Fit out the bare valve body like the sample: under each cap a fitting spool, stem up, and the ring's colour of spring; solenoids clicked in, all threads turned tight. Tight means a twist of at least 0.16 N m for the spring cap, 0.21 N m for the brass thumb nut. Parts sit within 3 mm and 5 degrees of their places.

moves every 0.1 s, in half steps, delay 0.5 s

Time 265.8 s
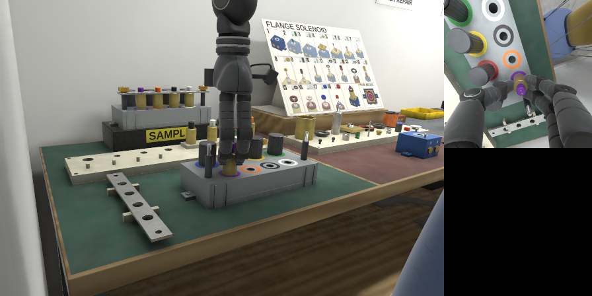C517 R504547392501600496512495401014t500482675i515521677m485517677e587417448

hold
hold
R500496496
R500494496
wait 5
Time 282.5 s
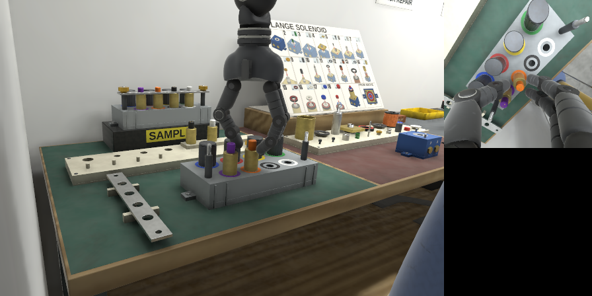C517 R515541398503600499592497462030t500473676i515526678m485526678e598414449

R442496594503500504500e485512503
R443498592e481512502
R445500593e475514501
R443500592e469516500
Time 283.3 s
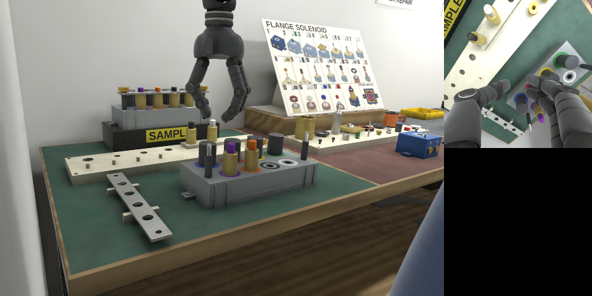C517 R497534429502600498592498462030t500473676i515526678m485526678e598412448

R483530525504500502500
R493522505
R499510497
hold
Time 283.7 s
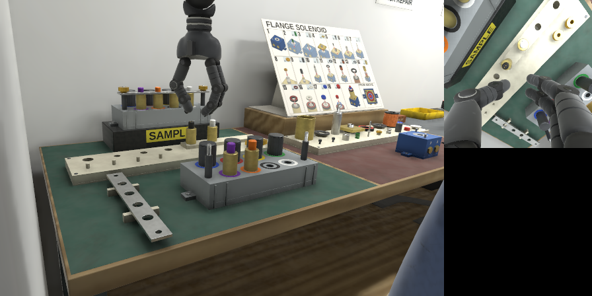C517 R486535450501600498592499462030t500473676i515526678m485526678e590416448

hold
hold
hold
R500512496
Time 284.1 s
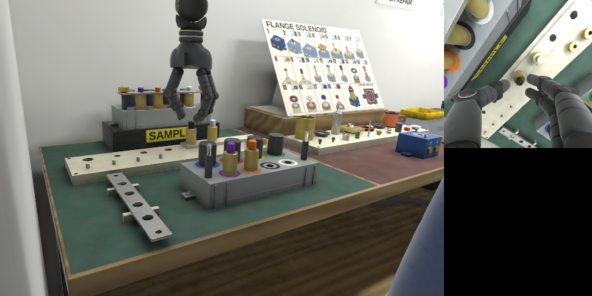C517 R482541458500600499592499462030t500473676i515526678m485526678e586421449

R500526496
R499532497
R499530497
R499522497
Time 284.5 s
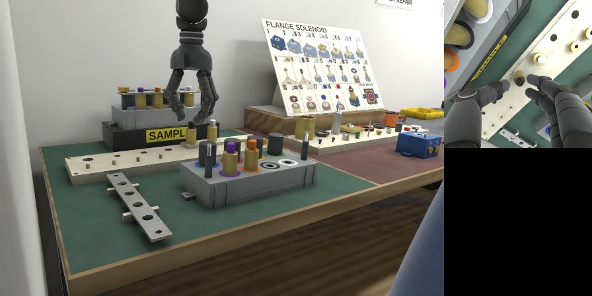C517 R482542458500600499592500462030t500473676i515526678m485526678e586421449

R499512497
R500504496
hold
hold
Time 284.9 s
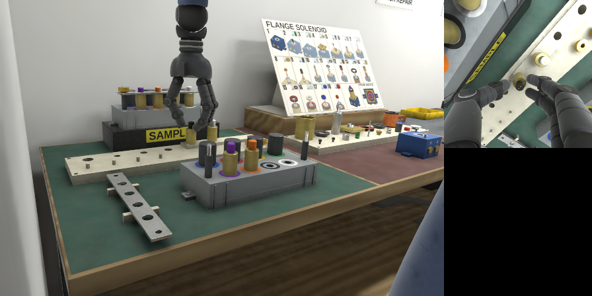C517 R482548458500600499592500462030t500473676i515526678m485526678e585424450

hold
Rt500504501i500494500m500494500
hold
Rm500494500
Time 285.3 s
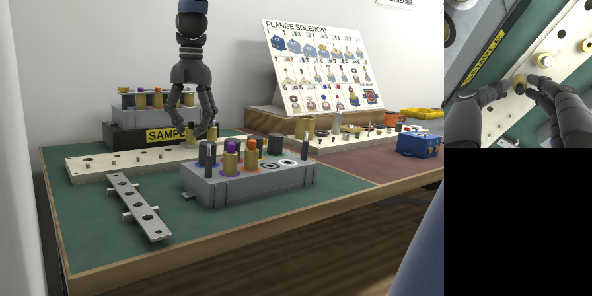C517 R482551458500600499592500462030t500473676i515526678m485526678e584426451

Rt500505500i500494500m500494500
Rt500506500i500499500m500494500
Rt500501500m500494500
Rt500512495i500490496m500491496
Rt500523489i500480492m500482492
Rt500524488i500480492m500482491
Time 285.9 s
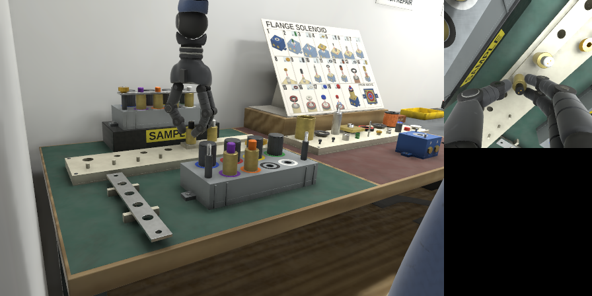C517 R482551458500600499592500462022t500477677i515522679m485521679e585426451

Rt500524489m500482492
Rt500523490i500481493
hold
hold
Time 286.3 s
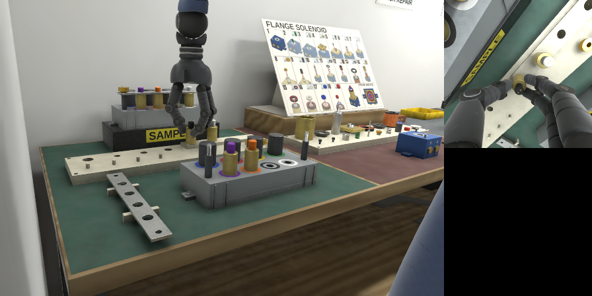C517 R482551458500600499592500462018t500478677i515520678m485518679e585426451

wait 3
R501482498
R501460498e505478491
R501432494e510462485
R505404491t500524489i500479492m500481492e515450481
R520396474t500527487i500477490m500478490e527446482
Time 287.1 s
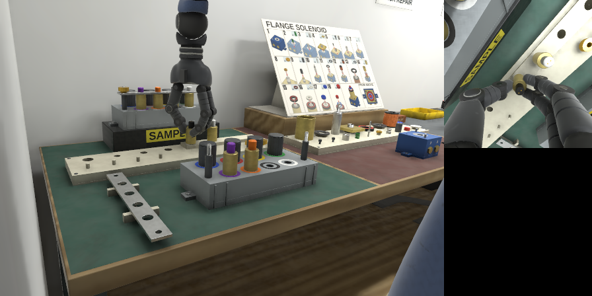C517 R482551458500600499592500462015t500480676i515519678m485517678e584426451

R541416447t500530485i500474489m500476489e544452489
R559444425t500531483i500473488m500475488e554464496
R571468415499500497500t500531484e557478502
R576486409e554488505
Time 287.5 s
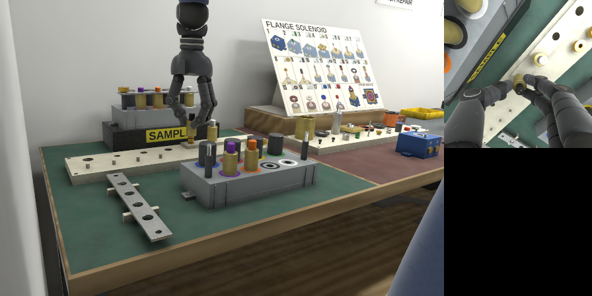C517 R482543458500600499592500462015t500480676i515519678m485517678e586421449

R576496404497500496500e551494506
R576498404e548494507
R576500404497500496500e544496507
R575508406e537504508
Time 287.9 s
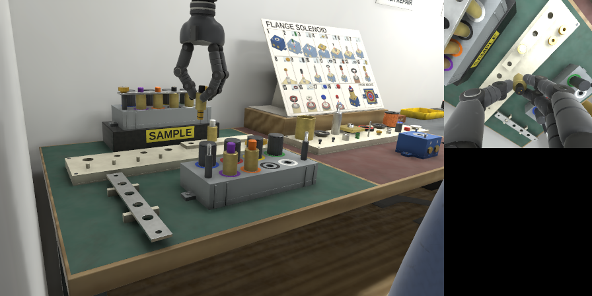C517 R490525447499600500592501462014t500481676i515519678m485517678e597409446

R575520406497500496500e531510509
R563536422e516518513
R543552443e500530518
R524554467e492538520
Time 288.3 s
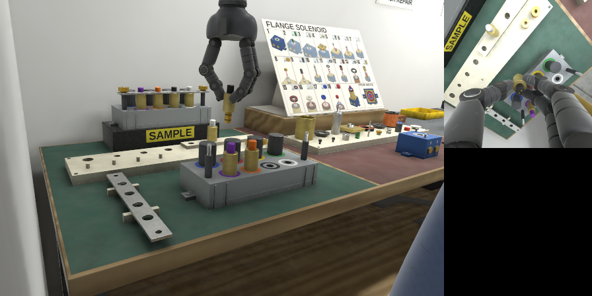C517 R507523427500600500592500462014t500481676i515519678m485517678e609406447

R509542487496500498500e492532516
R501522494e495518509
R500506496
hold
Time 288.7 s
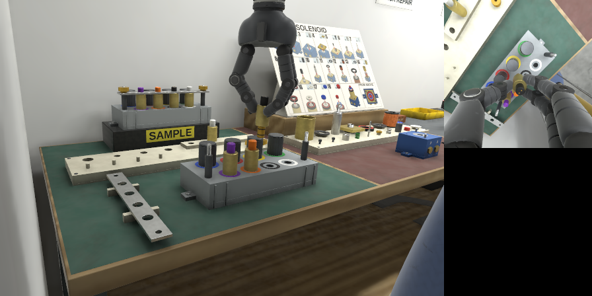C517 R522528408501600500592499462014t500481676i515519678m485517678e615407448

R499496497
hold
hold
R499498497
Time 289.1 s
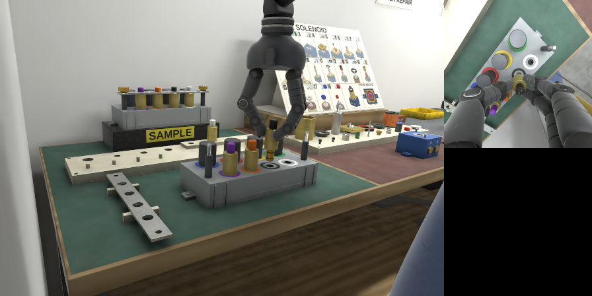C517 R526538404502600498592497462014t500481676i515519678m485517678e613412451

R500502496501500498500
R500504496
R497506496501500498500
R499506497
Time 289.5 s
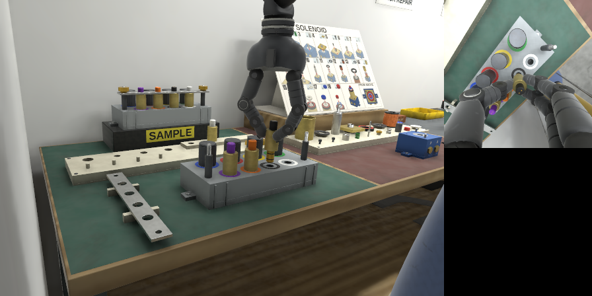C517 R526538404502600498592497462014t500481676i515519678m485517678e613412451

R499506497
R499506497
hold
hold
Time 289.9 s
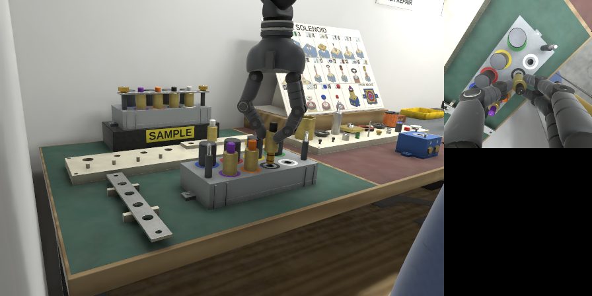C517 R526539404503600498592497462014t500481676i515519678m485517678e612413451

hold
R499506497
R499514497
R499518497
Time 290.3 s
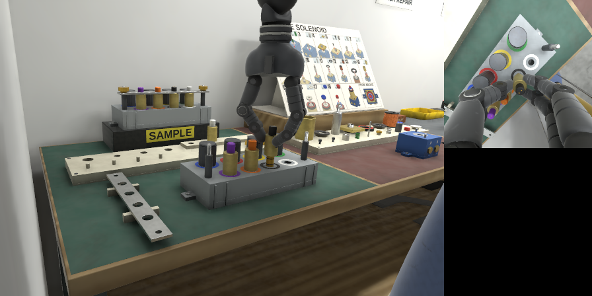C517 R526541404504600498592496462014t500481676i515519678m485517678e611414452

R499518497
R499518497
R499516497
R499514497
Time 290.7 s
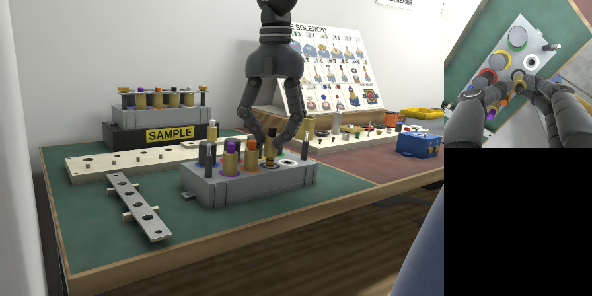C517 R526542404504600498592496462014t500481676i515519678m485517678e610414452

R499520497
R499522497
R499518497
R499512497e503506504
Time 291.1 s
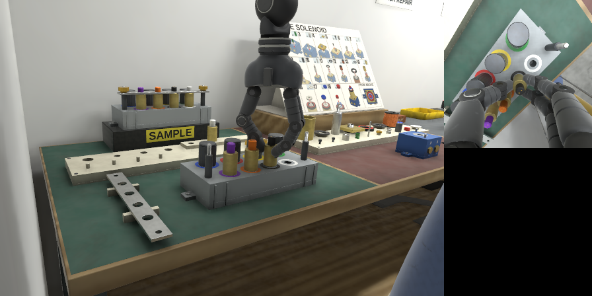C517 R526546404504600498592496462014t500481676i515519678m485517678e609418454

R499504497e506502501
R499498497e508502502
R499494497e508500502
R499492497
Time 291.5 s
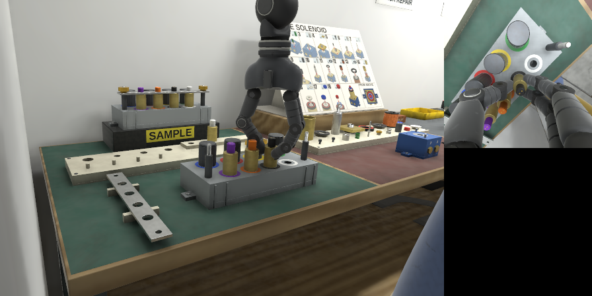C517 R526547404504600499592496462014t500482675i515519677m485517677e608418454

hold
hold
hold
hold
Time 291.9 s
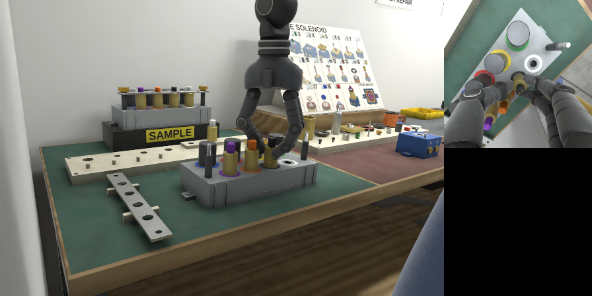C517 R526547404504600498592496462014t500482675i515519678m485517678e608418453

R499496497
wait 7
R499498497t500522490i500481493m500482493
R499496497t500507497i500494498m500494498
R499492497t500499500i500501500m500501500
Rt500498500i500502500m500502500
Rt500497500i500503500m500503500
Rt500496500i500504500m500505500
Rt500494500i500504499m500506499
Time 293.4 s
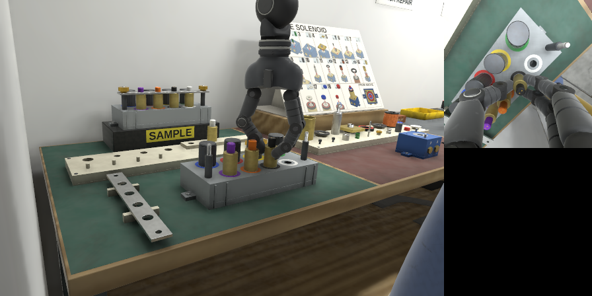C517 R526547404504600499592496462015t500481675i515519678m485517678e609417453

Rt500496501m500506500
Ri500502500m500503500
hold
Rt500499500
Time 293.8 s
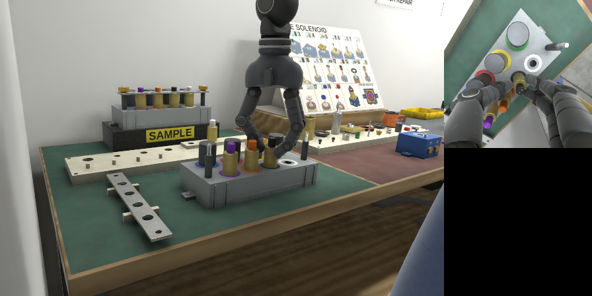C517 R526546404504600498592496462021t500478676i515523678m485521678e609417453

hold
R499494497
R499476497
R498456499
R496448503
R490454515500502500500
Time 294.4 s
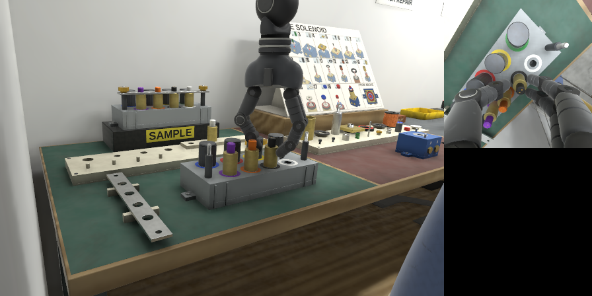C517 R526546404504600498592496462031t500473677i515527678m485526678e609417453

R474468545500504500500e516488495
R462482575500504500500e507498499
R454492589500504500500e500508504
R451496596502506501500e494512508
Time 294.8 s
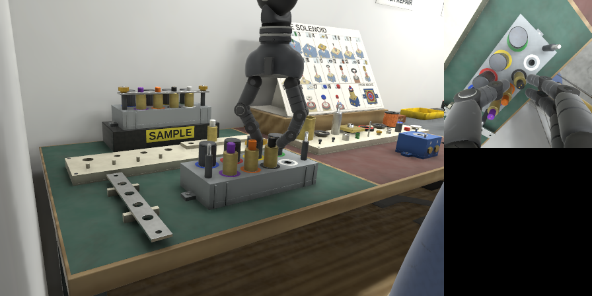C517 R525540404503600499592496462031t500472676i515527678m485526678e611414452

R450498598504506502500e487514507
R451498596503506504500e484514505
R451498596503506504500e478516504
R450500598504506502500e471516503
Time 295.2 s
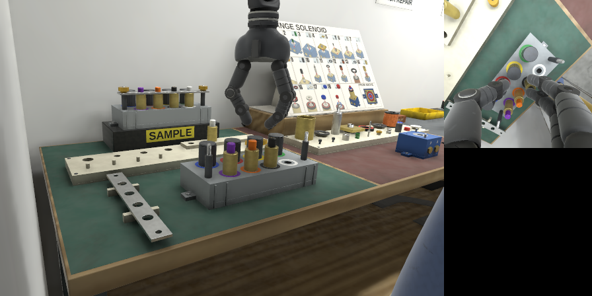C517 R519534417503600498591496459031t500472676i515527678m485526678e614411451

R451506596504506502500e467518503
R453512591504506502500e466522505
R461522572504506505500e467528508
R473530553
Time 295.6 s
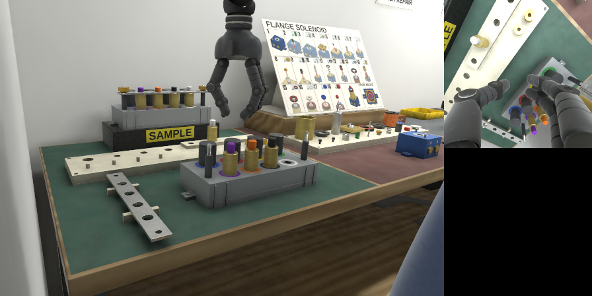C517 R509534439502600497589497455031t500472676i515527678m485526678e611413452

R486528527504502502500
R495522506
hold
hold
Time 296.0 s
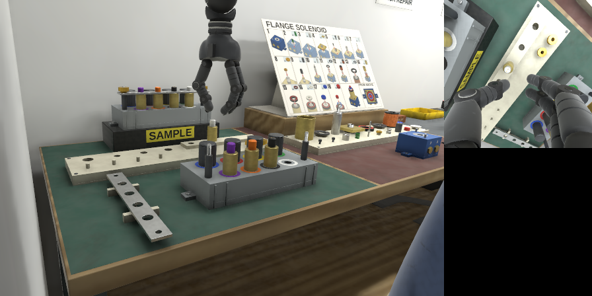C517 R499536461501600498587498451031t500472676i515527678m485526678e603417452

R499498497
hold
hold
hold
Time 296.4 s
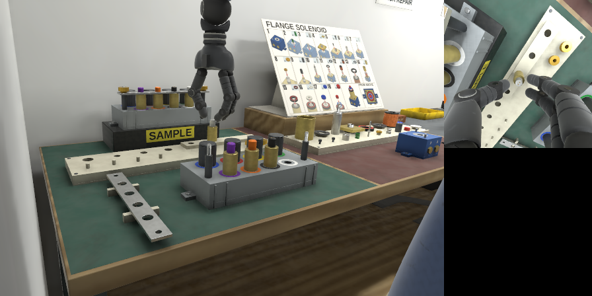C517 R496542466500600499586500450031t500472676i515527678m485526678e600421454

R500512496
R499526497
R499532497
R499528497
R499520497
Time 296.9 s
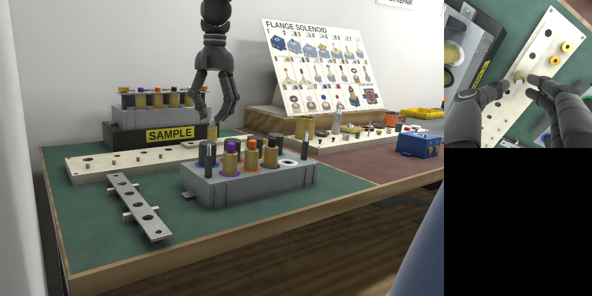C517 R496542466500600500586500450031t500472676i515527678m485526678e600422454

R499512497
R500504496
hold
hold
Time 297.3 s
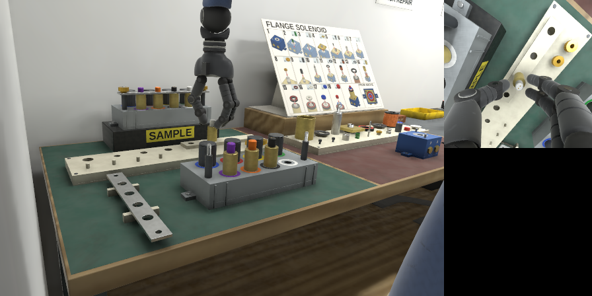C517 R496547466500600499586500450031t500472676i515527678m485526678e599425455

hold
Rt500505500i500495500m500495500
hold
Ri500495500m500495500
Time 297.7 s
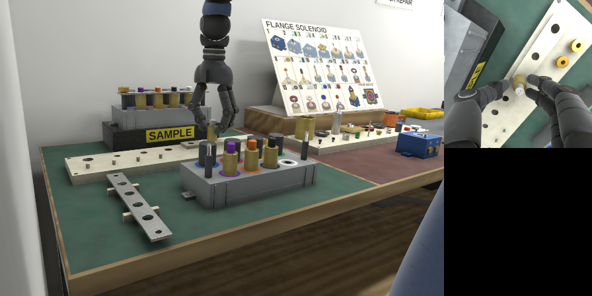C517 R496551466500600500586500450031t500472676i515527678m485526678e599427456

Rt500505500i500495500m500495500
Rt500505500i500495500m500495500
Rt500500501i500495500m500495500
Rt500505498i500495498m500496498
Rt500518492i500486494m500487494
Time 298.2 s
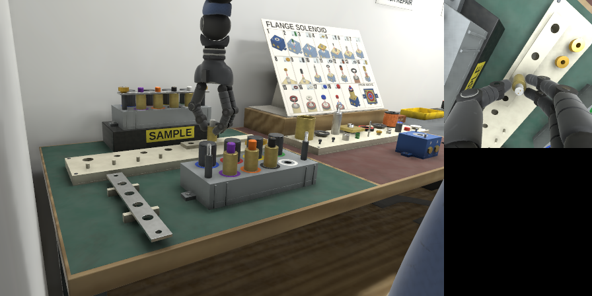C517 R496551466500600500586500450024t500476676i515523678m485522678e599427456

Rt500530485i500478490m500479490
Rt500533483i500476489m500476489
hold
Rt500530484
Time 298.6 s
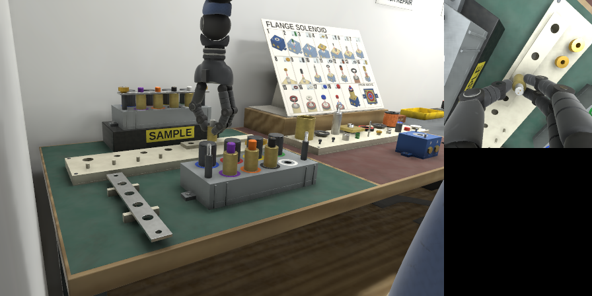C517 R496551466500600500586500450019t500478677i515520679m485519679e599427456

Ri500476489
hold
hold
hold
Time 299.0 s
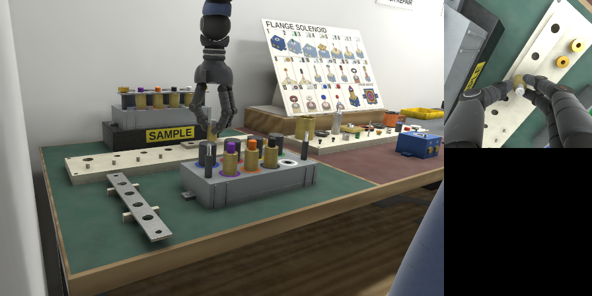C517 R496551466500600500586500450014t500481676i515518677m485518677e599427456

R499482497
R499460497
R501432494e506464485
R505404491e511448479
R516398472e523448481
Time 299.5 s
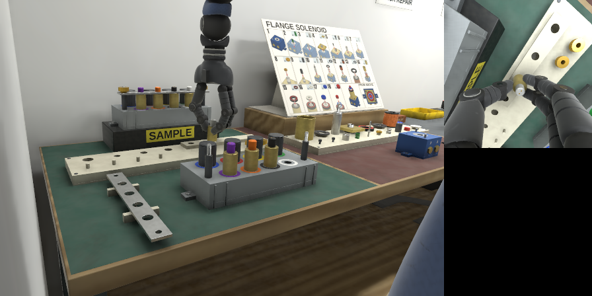C517 R496551466500600500586500450014t500481675i515518677m485518677e599427456

R537414445499500497500e541454485
R556442423e552466491
R565468412e557480498
R569484405e554466487
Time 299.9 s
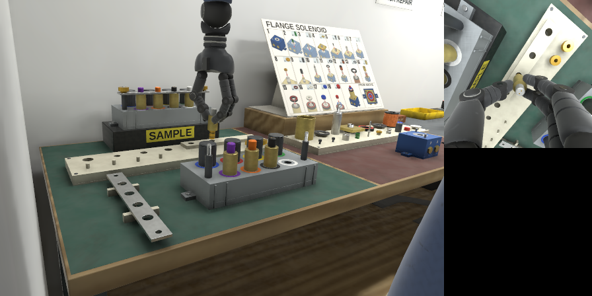C517 R497541466500600500586500450014t500481675i515518677m485518677e600422454

R570494403497500496500e549458480
R572498400e547476488
R572500400e548492498
R571508402496500498500e544500502
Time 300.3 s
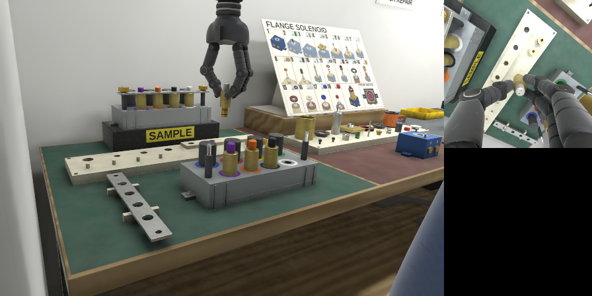C517 R506524453500600500586500450014t500481675i515518677m485518677e610411450

R569520405495500497500e533508506
R557536419
R540552440497500496500
R521554464
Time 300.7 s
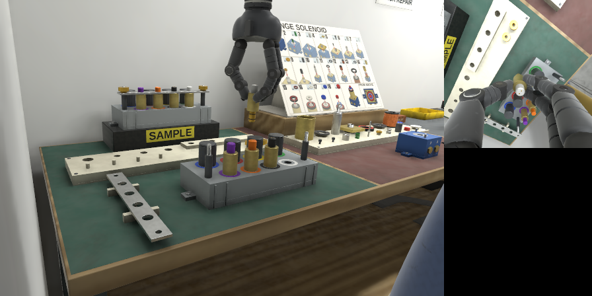C517 R521523431501600500586499450014t500481675i515518677m485518677e621403447

R508540484
R501522494
hold
R499498497
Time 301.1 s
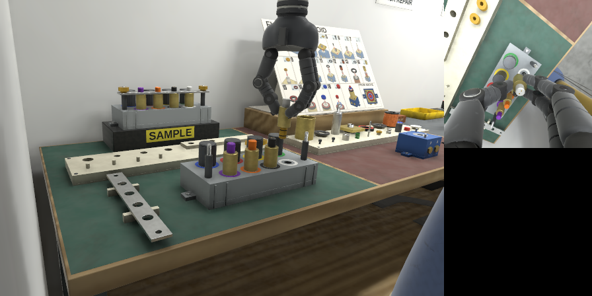C517 R535529413502600499586498450014t500481675i515518677m485518677e629404447

hold
hold
hold
R501500498
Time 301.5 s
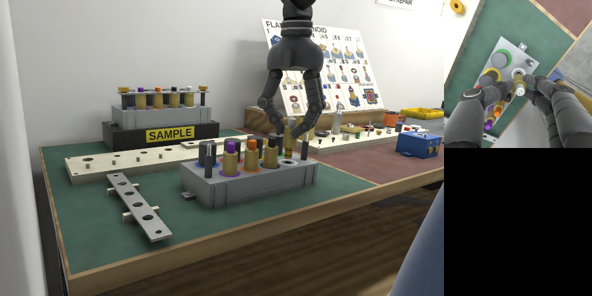C517 R536538410503600498586496450014t500481675i515518677m485518677e626409451

R501504498
R499506497e501506503
R499508497e499504502
R499506497
R499506497
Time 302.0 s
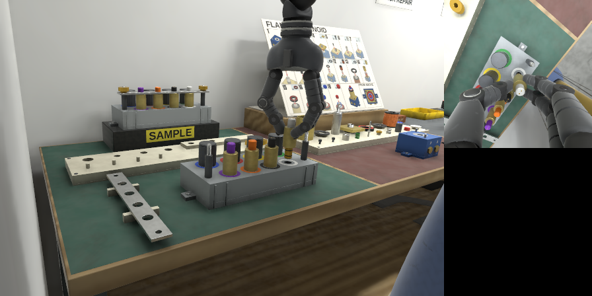C517 R536538410503600498586496450014t500481675i515518677m485518677e626409451

R499504497
hold
hold
R500504496
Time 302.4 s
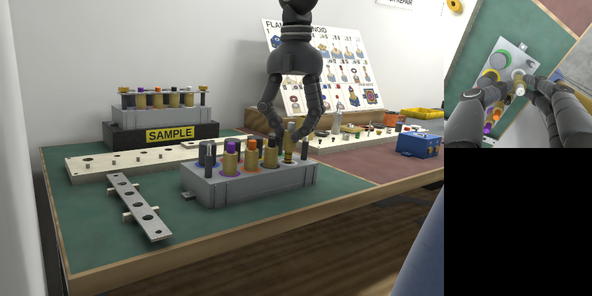C517 R536540410503600498586496450014t500481675i515518677m485518677e625410451

R500514496
R499518497
R499518497
R499518497
R499518497
